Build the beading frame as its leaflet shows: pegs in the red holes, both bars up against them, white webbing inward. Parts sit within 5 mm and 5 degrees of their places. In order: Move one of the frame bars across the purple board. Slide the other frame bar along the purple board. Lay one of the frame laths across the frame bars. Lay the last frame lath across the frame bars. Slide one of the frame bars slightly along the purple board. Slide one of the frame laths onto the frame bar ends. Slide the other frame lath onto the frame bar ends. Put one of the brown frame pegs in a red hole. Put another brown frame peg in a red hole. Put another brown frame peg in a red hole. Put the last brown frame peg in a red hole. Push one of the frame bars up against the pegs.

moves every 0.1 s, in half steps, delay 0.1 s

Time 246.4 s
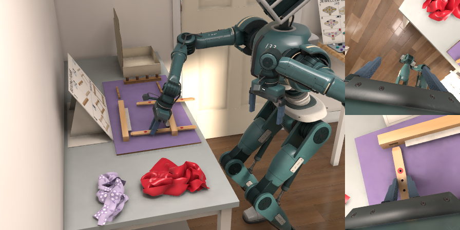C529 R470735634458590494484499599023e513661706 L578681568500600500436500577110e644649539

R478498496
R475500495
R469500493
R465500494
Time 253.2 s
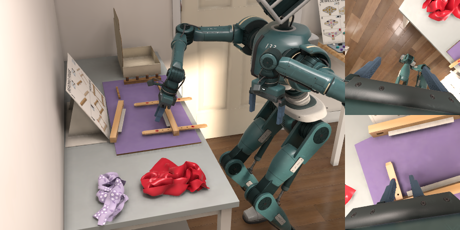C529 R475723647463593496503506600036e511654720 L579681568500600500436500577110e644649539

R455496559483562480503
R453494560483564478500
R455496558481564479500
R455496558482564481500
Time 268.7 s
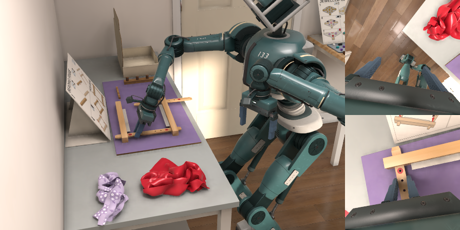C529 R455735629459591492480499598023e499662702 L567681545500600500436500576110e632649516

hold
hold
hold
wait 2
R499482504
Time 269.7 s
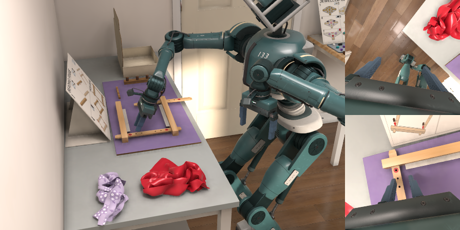C529 R457727638458591492480499598033e500657712 L567681545500600500436500576110e632649516

R526490626
R527498636
R527500636
R527500636
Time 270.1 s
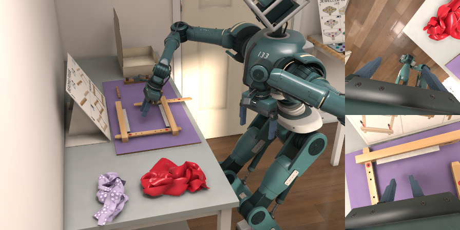C529 R462725662458590492480499598036e506656732 L567681545500600500436500576110e632649516

R526500634
R526502626500500500503
R523508612
R516512589
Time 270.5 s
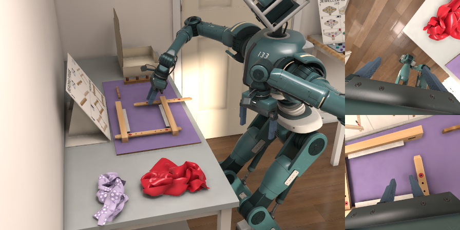C529 R467725690458590492480500598039e524656756 L567681545500600500436500576110e632649516

R511512564
R506508534
R504504513
R501502502
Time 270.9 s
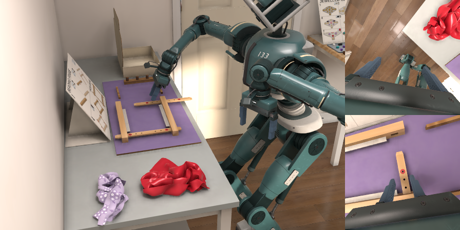C529 R470727702458591492480500598039e535658765 L567681545500600500436500576110e632649516

hold
hold
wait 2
R500518500
R500534500
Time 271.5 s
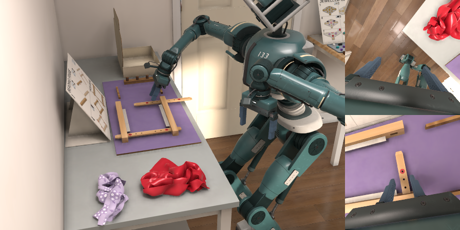C529 R470729702458591492480499598039e535658765 L567681545500600500436500576110e632649516

R500536500
R500526500
R500518500
R500510500
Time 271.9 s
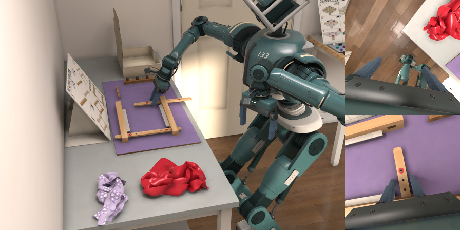C529 R470735702458591492480499598039e533659764 L567681545500600500436500576110e632649516

R500504500
hold
R500500500500500500477
hold
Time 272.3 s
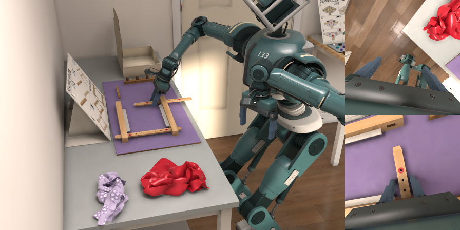C529 R470735702458591492480499598038e533659764 L567681545500600500436500576110e632649516

hold
hold
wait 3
R500500500499500498490
hold
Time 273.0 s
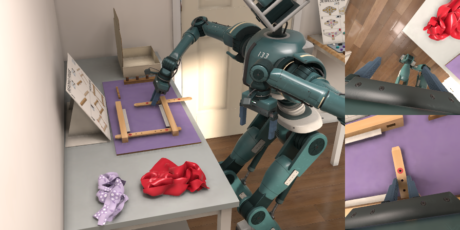C529 R470736702458591492480499598023e533659764 L567681545500600500436500576110e632649516

R500500500500500500500
hold
hold
hold
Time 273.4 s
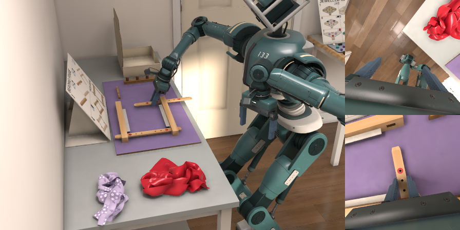C529 R470736702459591492480500598023e533659764 L567681545500600500436500576110e632649516

R487500498
R471500494e477494486
R455500491e468492476
R448500488
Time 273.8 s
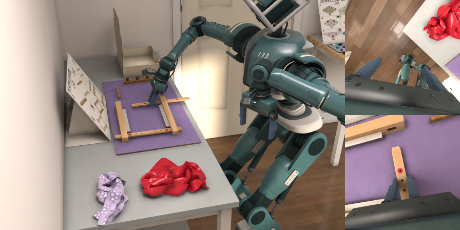C529 R464736701459591492480500598023e529658761 L567681545500600500436500576110e632649516

R453500489
R462498491
R475500495
R489500497
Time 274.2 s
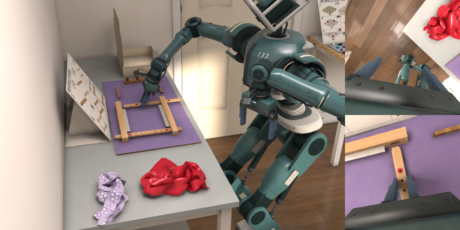C529 R456735699459591492480500598023e525658757 L567681545500600500436500576110e632649516

hold
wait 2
R498500501
R496498501501500502500
hold
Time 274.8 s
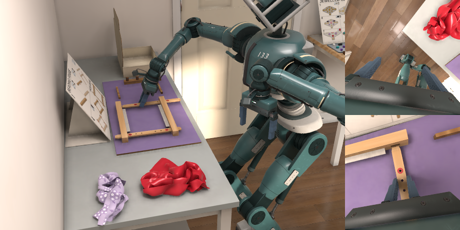C529 R455735699459591492480500598023e524658756 L567681545500600500436500576110e632649516

hold
hold
R496500499
R491500498
R482500497
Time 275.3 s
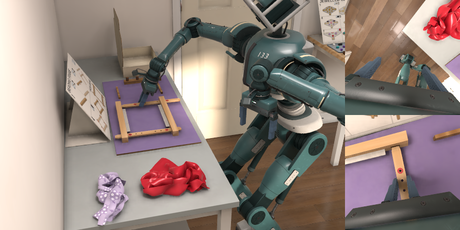C529 R455735699458590492480499598023e523658756 L567681545500600500436500576110e632649516

R475500495
R469500493
R464500492
R464500490
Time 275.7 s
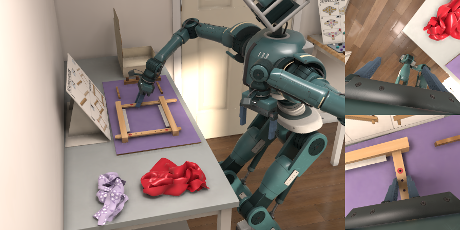C529 R450735698458590492480499598023e521658753 L567681545500600500436500576110e632649516

R464500492
R474500495
R484500496
R493500498
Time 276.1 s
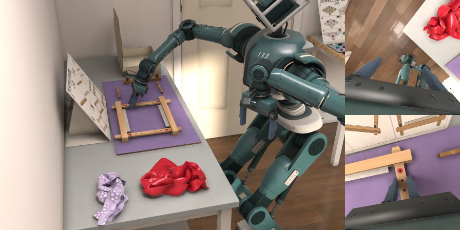C529 R443735696458591492480499598023e517659749 L567681545500600500436500576110e632649516

hold
hold
hold
R500500500500500500510
hold
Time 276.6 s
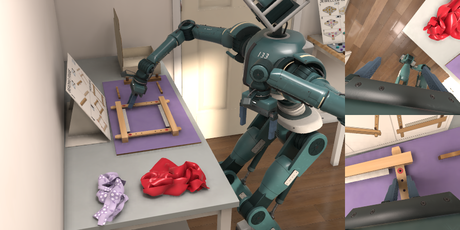C529 R442735696458590492480499598025e516659748 L567681545500600500436500576110e632649516

hold
hold
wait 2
R501482504
R505462511
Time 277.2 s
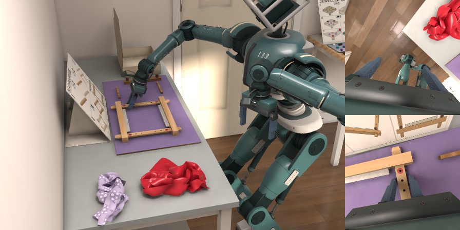C529 R442735696458591492480499598033e517658749 L567681545500600500436500576110e632649516

R512446534500502500500
R523442562500506500500
R535462594499516498500
R544484616499526496500
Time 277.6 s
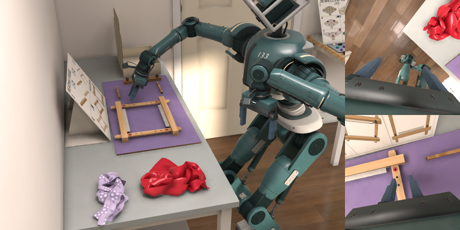C529 R445725703458590493482499598033e523656755 L567681545500600500436500576110e632649516

R546498626499530496500
R547500628501530496500
R548500630501532496500
R550500629501532496500
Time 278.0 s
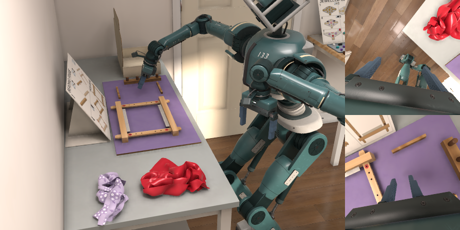C529 R455723729459591501502500600033e540657767 L567681545500600500436500576110e632649516

R550500629501532496500e580514528
R549502627501530496500e573518522
R544504616499526498500
R541508607499520498500
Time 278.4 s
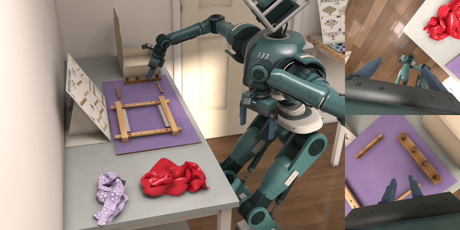C529 R467723760464593510527500596033e560661775 L567680545500600500436500576110e632649516

R532512584501512498500
R522512560
R512508532
R504502513
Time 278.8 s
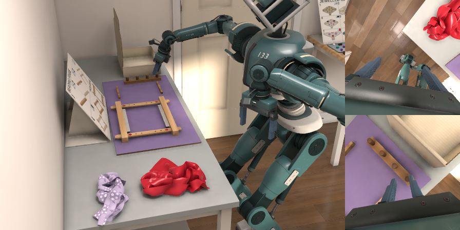C529 R473725775466593513534500594033e566661776 L567681545500600500436500576110e632649516

R499500502
hold
hold
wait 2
R500510500
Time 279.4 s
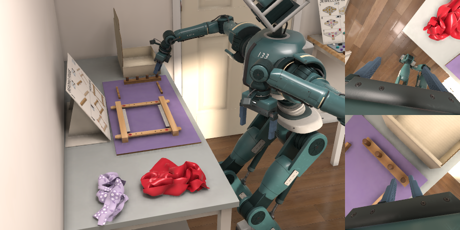C529 R474726777466593513534499594033e566661776 L567681545500600500436500576110e632649516

R502518499
R502520499
R500518500
R500514500
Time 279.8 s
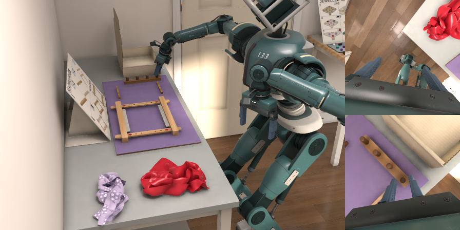C529 R474729776466593513534499594033e565661776 L567681545500600500436500576110e632649516

R500508500500500500476
hold
R500502500
hold
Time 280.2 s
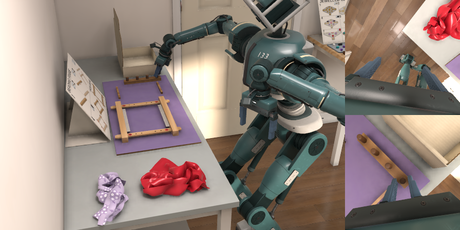C529 R474731777466593513534499594019e565661776 L567681545500600500436500576110e632649516

hold
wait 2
R500502500500500500494
R500492500
R500474500e511506501
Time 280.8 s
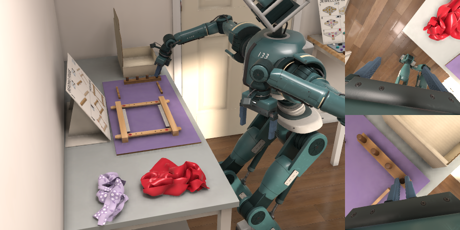C529 R474731777466593514534499594014e565661776 L567681545500600500436500576110e632649516

R501458496e511508501
R500454487
R503460461
R507466427500496500500
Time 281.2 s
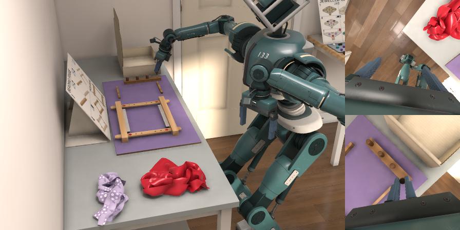C529 R474722774465593513534499594014e567662776 L567681545500600500436500576110e632649516

R510476397500490500500
R514492379498486501500e482500497
R515502370498486501500e474502495
R514504368500486500500
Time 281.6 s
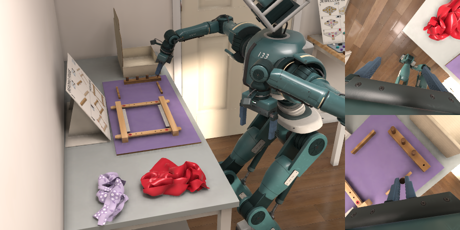C529 R476719752464593511527500596014e565661776 L567681545500600500436500576110e632649516

R516504368500484500500
R517504370498484499500
R515504370498484499500
R515504370499484498500
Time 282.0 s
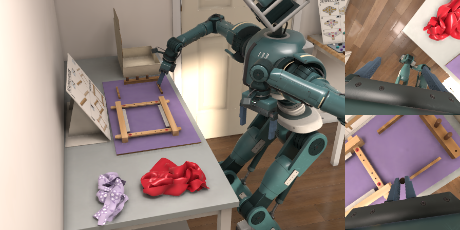C529 R479719720463593506515500599014e549658772 L567681545500600500436500576110e632649516

R515504370500486500500
R515502370500486500500
R515504370498484501500e400484432 Le500502500
R515504370498484501500e402482417
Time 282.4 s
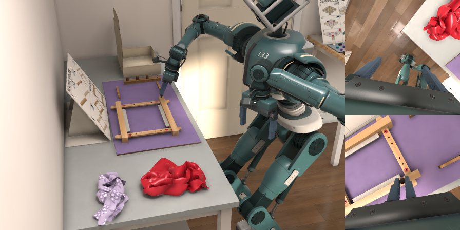C529 R482720695463593503506499600014e534657764 L567681545500600500436500576110e632649516

R515502370500484500500e406484405
R515504370499484498500 Le500502500
R513502371500484500500
R514502368498484501500
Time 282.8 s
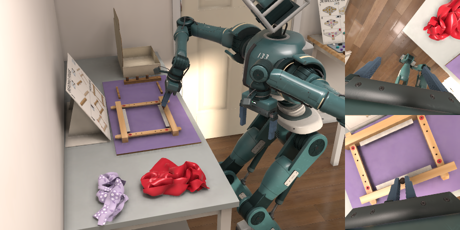C529 R485720664462593498493499600014e509652738 L567680545500600500436500576110e632649516

R515508378498486501500
R513508392498488501500
R510514415500492500500
R505522442500494500500
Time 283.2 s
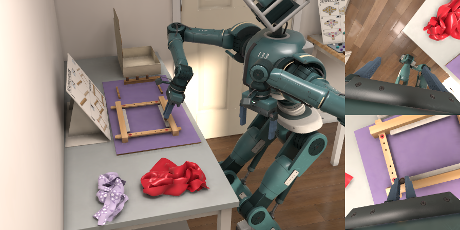C529 R488723640463593495485499599014e501654716 L567681545500600500436500576110e632649516

R503520468
R500512487
hold
R500502500
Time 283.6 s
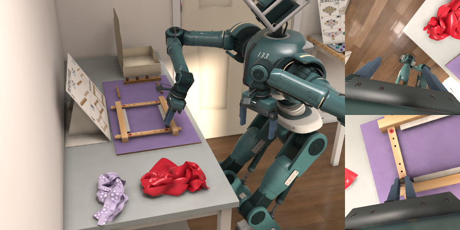C529 R488726636463593494483499599014e500655711 L567681545500600500436500576110e632649516

hold
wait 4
R501504502
R501508502
R500512500
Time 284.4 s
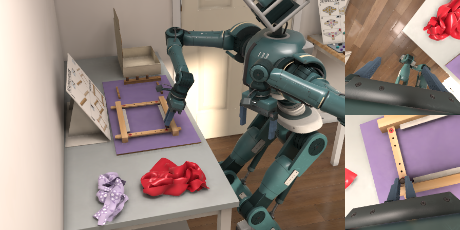C529 R488726636463593494483499599014e500656711 L567681545500600500436500576110e632649516

R500512500
R500512500
R500512500
R499512498
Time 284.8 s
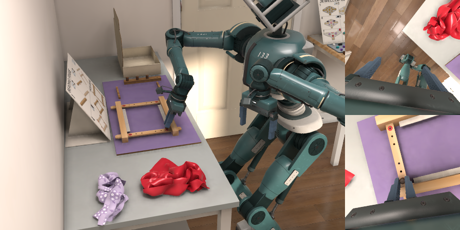C529 R488729636463593494483499599014e500657711 L567681545500600500436500576110e632649516

R500510500
hold
hold
R500500500500500500510
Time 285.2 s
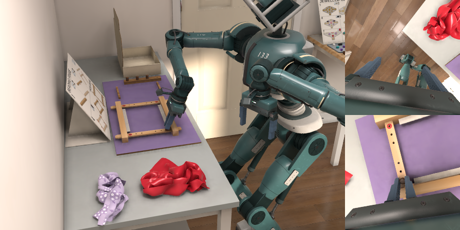C529 R488730636463593494483499599014e500658711 L567681545500600500436500576110e632649516

R500500500500500500509
hold
hold
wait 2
R499482502
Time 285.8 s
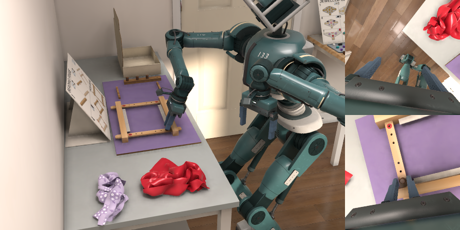C529 R488731636463593494483499599023e500658711 L567681545500600500436500576110e632649516

R497464511
R490454536500502500500
R485456567500504500500
R480472598500508500500
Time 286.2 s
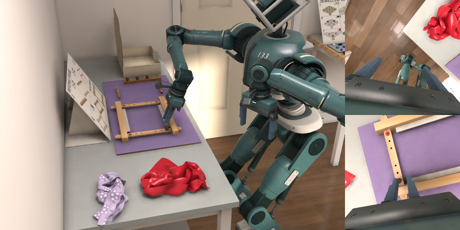C529 R486722644462593495485500599023e502654720 L567681545500600500436500576110e632649516

R475490618500514500503
R472500630500516500500
R472502630500516500504
R474502627500516500500
